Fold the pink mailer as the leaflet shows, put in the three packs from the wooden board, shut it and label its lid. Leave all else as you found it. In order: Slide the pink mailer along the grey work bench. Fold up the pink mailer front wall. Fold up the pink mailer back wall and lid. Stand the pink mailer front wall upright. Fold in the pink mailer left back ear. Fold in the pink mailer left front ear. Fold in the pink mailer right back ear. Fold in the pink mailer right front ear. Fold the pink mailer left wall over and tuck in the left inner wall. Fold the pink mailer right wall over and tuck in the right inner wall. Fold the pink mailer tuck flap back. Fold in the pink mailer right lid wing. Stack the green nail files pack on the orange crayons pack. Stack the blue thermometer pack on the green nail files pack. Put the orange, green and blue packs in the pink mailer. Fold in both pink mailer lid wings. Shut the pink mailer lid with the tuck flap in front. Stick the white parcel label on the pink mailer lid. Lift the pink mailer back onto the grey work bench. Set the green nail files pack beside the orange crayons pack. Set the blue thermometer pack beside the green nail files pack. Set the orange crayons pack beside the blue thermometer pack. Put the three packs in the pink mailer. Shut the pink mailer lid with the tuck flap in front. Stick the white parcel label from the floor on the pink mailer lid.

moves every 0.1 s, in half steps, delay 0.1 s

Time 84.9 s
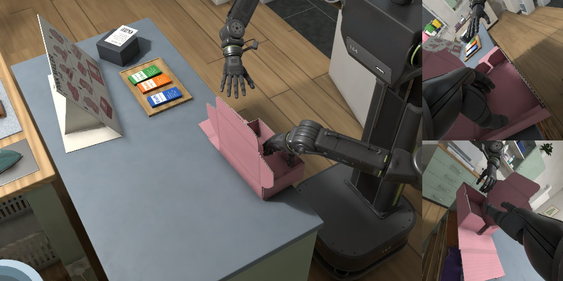C548 R508782556501593462500462407041t557573573i529622578m505632582r480624579l459604569e541730655 L534782487500600500563500422055t512494604i518427605m503427606r490427602l477428593e615740438

L472608539
L488620518
L497606508
L501584502
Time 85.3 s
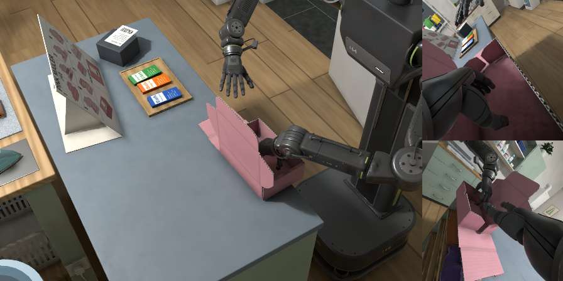C548 R508782556501593462500462407041t557573573i529622578m505632582r480624579l459604569e541729655 L530800492500600500565500424055t512495604i518427605m503427606r490427602l477428593e611749443

L503556501
hold
L504524499
Lm500498500
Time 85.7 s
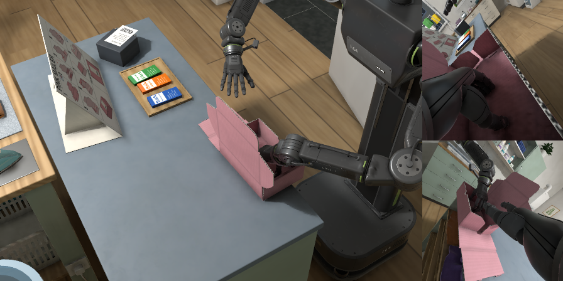C548 R508782556501593462500462407041t557573573i529622578m505632582r480624579l459604569e541730655 L530804492499600500565501424055t512495604i517428605m503429605r490427602l477428593e611751444

Lm500497500
Lt501498501m500496501
Lt501498501
Li500498500
Lm500496501
R497500499 Lt501497500
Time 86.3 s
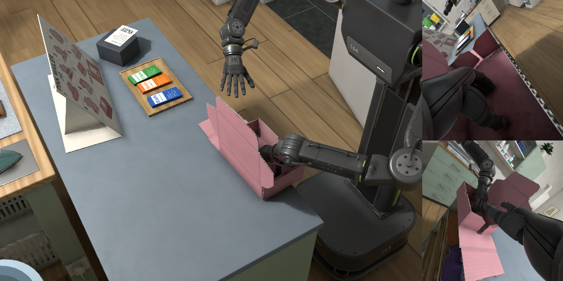C548 R508782556501593462500462407041t557573573i529622578m505632582r480624579l459604569e541730655 L529804492499600500565500424055t512495604i518428605m504428605r490427602l477428592e610751444

hold
Lt501497501i500498501
Li500498501
Lm499496502
Li500497500
Lt501497500i499500500m499500500
Rt504492505i498496505m500498502 Lt501492500i500503500m500502500
Rt504472518i495488514m500489511r502495506l501499501 Lt501490500i500505500m500503500
Rt487445530i491475522m499476518r505487513l506496507 Lt501489500
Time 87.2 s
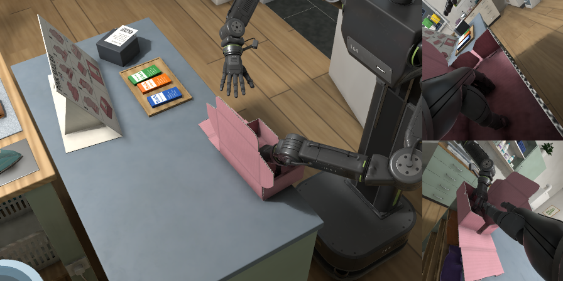C548 R508782556501593462500462407043t559569576i528620581m505630584r480624579l459604569e541730655 L529804492499600500565501424055t512495605i518428606m503428605r490427602l477427592e610751444

Rt456428525i491474519m499468517r507477518l511489513
Rt457447514m499472511r507474516l512488513
Rt468469501i498489505m500482505r504484509l511489510
Rt487486497r502488505l507494504
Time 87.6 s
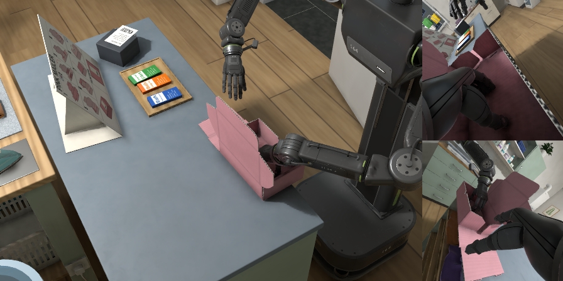C548 R508782556501593462500462407081t523499606i518592603m504595604r488598599l471593582e541730655 L529804492499600500565501424055t512496605i518428606m503428605r490427602l477427592e610751444

Rt493493498i500498501l505497502
R502506499t496503500i500498501m500496500r500493501l503497502 L507524497
R508540510500504500500t498511501i500493501m500491500r500491500l501495503 L511524500t501491500i500504500m500502500e506502498
R516574519496506500500t499514501i500488501m500488500r500488500l500491505 L517524504t501492500i500503500
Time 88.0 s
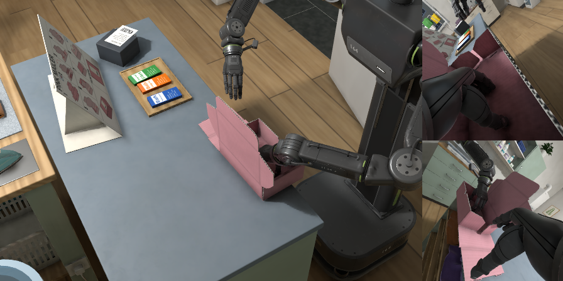C548 R508783556501593462500462407081t513491604i518588605m504590605r489589602l477587586e541730655 L529804492499600500565501424055t512496605i518428606m503428605r490427602l477426592e610751444

R522584528486512501500t500507500i500488500m500488500r500488500l500490504 L523524508m500501500
R524572529478518504500t500503500i500497500m500495500r500495500l500497501 L526524511t502494500i501503500
R523550521479520506500t500502500i500497500m500495500r500496500l500497501e541534523 L523524510t503495500i502502500
R516532519481520505500t500507500i500497500m500499500e550546524 Lt506497500i502501500m500499500
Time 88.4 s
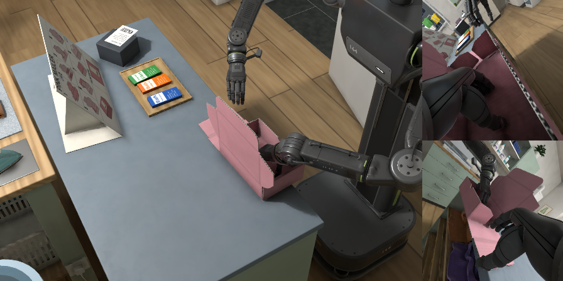C548 R511795560497589454493454412060t513504605i518576606m504576605r489576602l477578590e545734658 L531804493498600500565501424053t506494604i516428605m503429605r490427602l477426592e612750443

R514520518482516505500t500501500i500500499m500498500e558556522
R512516519482516505500t500502500i500499500m500498500r500499500e566560521 Lt508498501
R514518520476520505500t500498500e586578518 Lt508499502i502501501m501499501
R516520524471524507500e614598511 Li502500501
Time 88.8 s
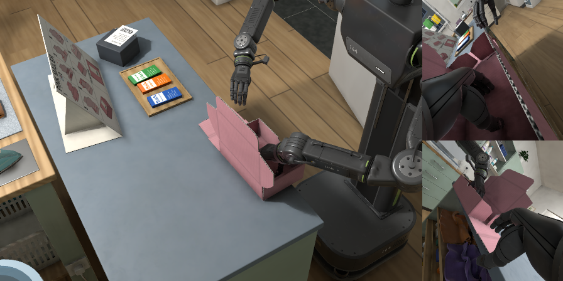C548 R513799562490583445487444418054t513507605i518574605m504574605r489574602l477575591e556744661 L532804493498600500565501424053t504494603i516427605m503428604r490427602l477426592e612751443

R519524527469526508500e632610498 Lt508500501
R519526527467526509500e643614481
R519532522467526509500e640612458
R517540517465526509500e635612434
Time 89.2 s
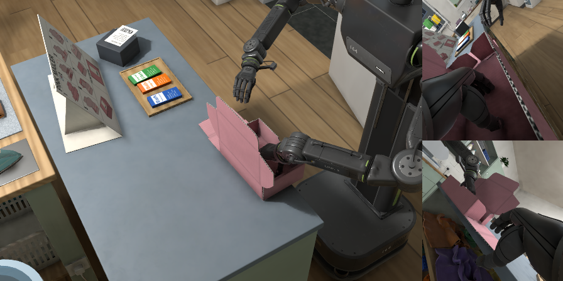C548 R516802566477571433479429433055t512506605i518573606m504573605r489574602l477575591e579763659 L532804494498600500565501424053t504494604i516428605m503428605r490427602l477426592e612751443

R515560505468524510500e621614403
R510576494468522512500e602614377
R507590484469518514500e575604357
R505588481473516513500e550586358
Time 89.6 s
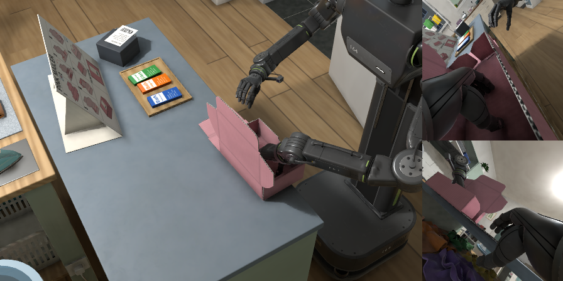C548 R517812567463554425476416451055t512506605i518573606m504573605r489574602l477575591e598782641 L532804494498600500565501424053t505494603i516428605m503428605r490427602l477426592e612751443

R506562483481510507500
R504530488491506504500
hold
hold
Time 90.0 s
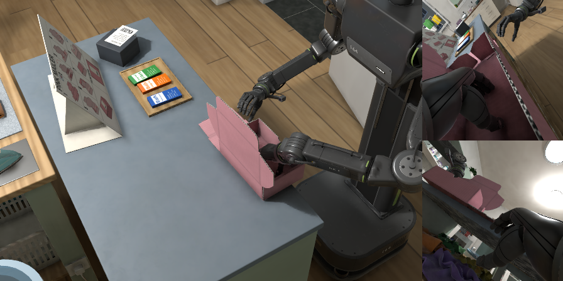C548 R517821565456544422478410462055t512506605i518573606m504573605r489574602l477575591e601789628 L532804493498600500565501424053t505493603i516427605m503428605r490427602l477426592e612751443

R501500502
hold
R492500490 L509524501
R479500474e487514471 L504524500
R470496462e482516464 L501524497
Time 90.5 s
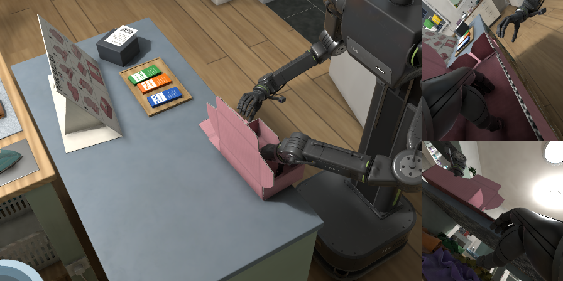C548 R516822563456544422478410462055t512506605i518573606m504573605r489574602l477575591e600789626 L532804493498600500565501424053t505494603i516428605m503428605r490427602l477426592e612751443

R470486462e481512473 L499524496
R478472472502498499500e487504494 L500524494
R488460485e497496514 L500524496
R491450493504496499500
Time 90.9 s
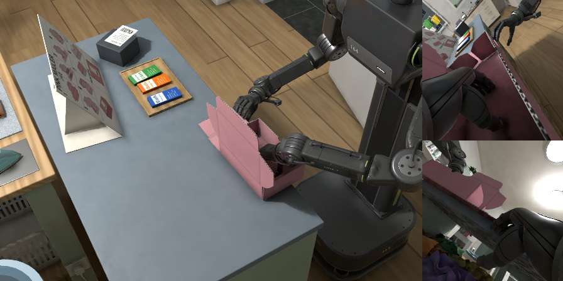C548 R512819558457544422478410462055t512506605i518573606m504573605r489574602l477575591e598791623 L531804493498600500564501423053t507494604i518428605m504428605r490427602l477426592e611751444

R489446494503492497500
R485440489505484496500
R481436484509474495500
R483434483511466496500
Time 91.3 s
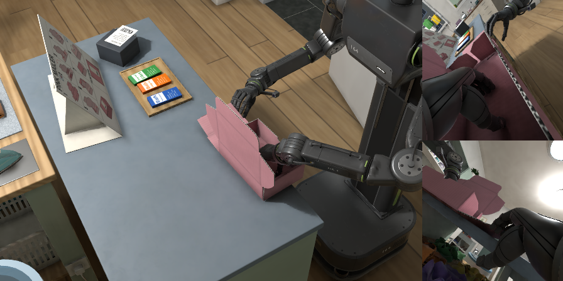C548 R511808557464548420479412457055t512506605i518573606m504573605r490572602l477575591e593788631 L531804493498600500565501424054t508494604i517428605m503428605r490427602l477426592e611751444

R487436484514460497500
R492442484514456497500r499503500e401452556
R494448485514454497500m499502500r499504500e400450545
R497452486514454497500
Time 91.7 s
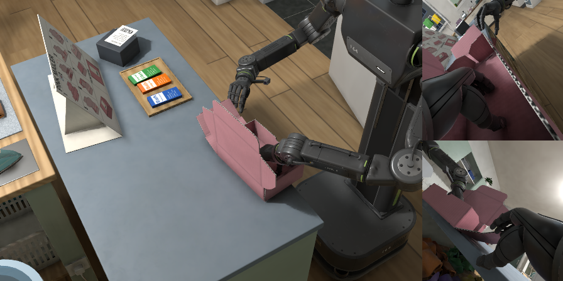C548 R510798554485555418490416446055t513506605i518573606m504573605r490571602l477575591e578781641 L530804493498600500565501424054t509494604i516427605m503428605r490427602l477426592e611751444

R497454486514454497500r498506500
R496464489510464498500
R497480493506478500500r498506500
hold
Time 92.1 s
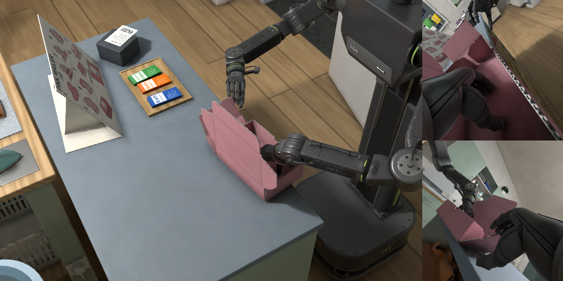C548 R510793553502559420500420441055t513506605i518573606m503573605r490572602l477575591e567776643 L530804493498600500565501424054t509494604i516427605m503428605r490427602l477426592e611750444

R499496498r498505500
hold
Rr498504500
R497500499500498500500r498504500
R494502500500490504500
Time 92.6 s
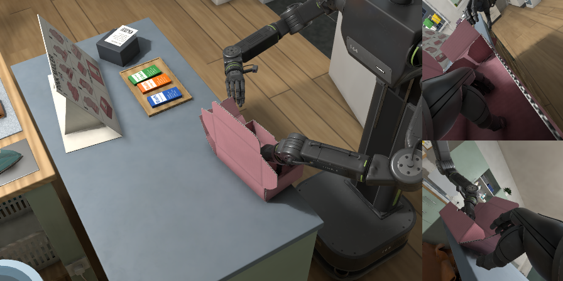C548 R510792553504560420502420440055t513506605i518573606m503573605r490574602l477575591e565775643 L530804493498600500565501424054t509494604i516427605m503428605r490427602l477426592e611750444

R490502502498482511500
R487504501498476516500
R486504501498474518500r498502499
R486504501498472518500r499501499
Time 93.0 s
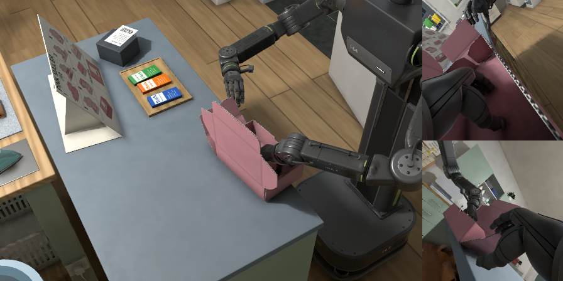C548 R509792553508559420513420442055t513506605i518573606m503573605r489576603l477575591e560775639 L530804493498600500565501424054t509494604i516427605m503428605r490427602l477426592e611750444

R486502501498472518500r500500499
R487502501498472518500e453490473
R487500501499474515500r501499500e453484478
R492500501500482511500e465486488
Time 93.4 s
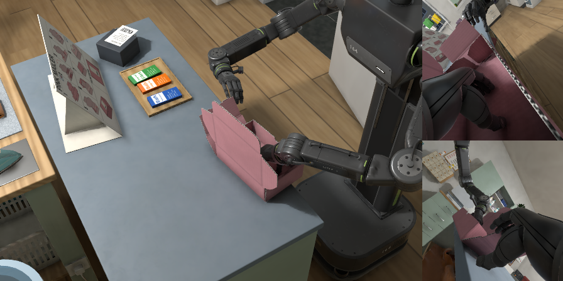C548 R506793554515559421531421447055t513506605i518573606m503573605r488575601l477575591e552774635 L530804493498600500565501424054t509494604i516427605m503428605r490427602l477426592e611751444

Rr501499501e483490494
hold
hold
hold
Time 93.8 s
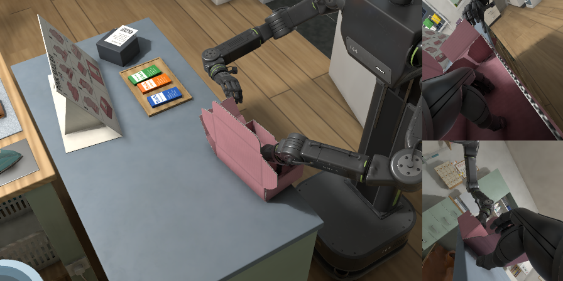C548 R505793554517560422536422449055t513506605i518573606m503573605r489574602l477575591e550773634 L530804493498600500565501424054t509494604i516427605m503428605r490427602l477426592e611750444

R501500497501500502500r501500500
R497500493498498507500
R495502487498494511500e483496489
R493502483497492514500e478492487
R493502481497492514500e475490486
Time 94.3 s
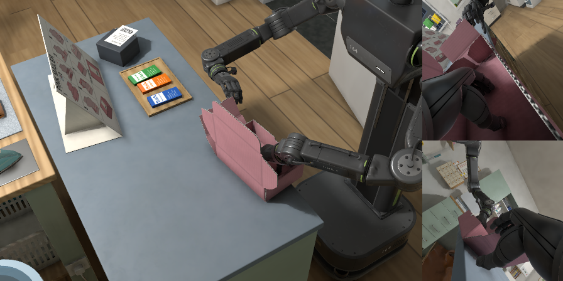C548 R505793553516560422541423450055t513506605i518573606m503573605r490573602l477575591e548772632 L530804493498600500565501424054t509494604i516427605m503428605r490427602l477426592e611751444

R493502481499494513500e477490485
R490502480500494511500e479490485
R489502478499496509500r499501499e479492485
R489502478499496509500r499500500e479492485
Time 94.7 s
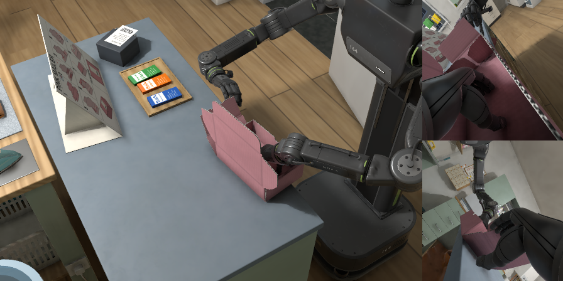C548 R504794550515560421548426453055t513506605i518573606m504573605r490573602l477575591e545771631 L530804493498600500565501424054t509494604i516427605m503428605r490427602l477426592e611750444

R493500481
hold
hold
hold
